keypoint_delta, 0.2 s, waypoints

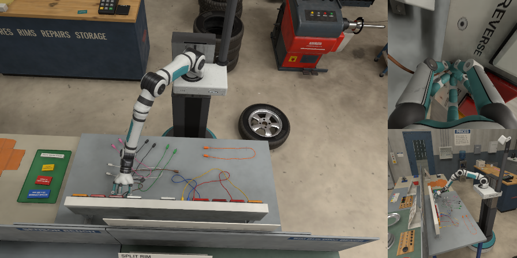R -337 1386 437, -13 54 -83, -65 -68 -34, 10, tips 0 -19 147, 8 -8 142, 5 5 141, -6 12 144, -17 4 145. Base. Camera 2393, 3 84 54, 100 -4 0

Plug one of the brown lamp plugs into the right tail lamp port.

R499494514514512506493489493t500491499i512499503m508512503r493507501l492494501 B500500500
